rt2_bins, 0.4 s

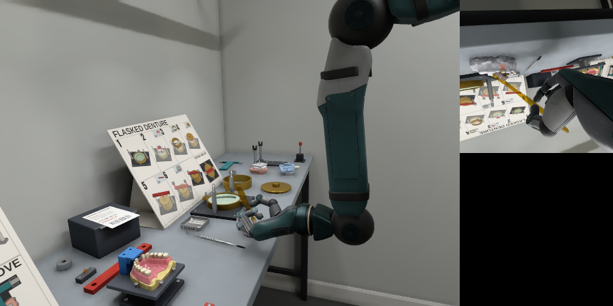R 399 453 95, 85 43 31, -22 82 -53, 2, tips 17 34 106, 19 57 109, 7 45 62. Base. Camera -243 558 364, 97 -11 -22, -13 -99 -4

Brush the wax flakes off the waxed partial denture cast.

0 127 126 120 128 128 128 254 128 128 128 128 128 128 128 128 128 128 128 128
